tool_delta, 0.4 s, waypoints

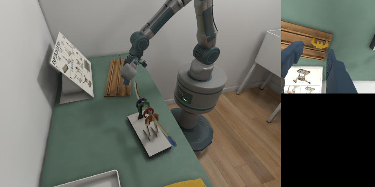R -82 553 718, -31 94 -11, 4 -11 -99, 62. Camera 649, 0 66 75, 100 0 0

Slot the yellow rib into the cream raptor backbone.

R513495539500500500500
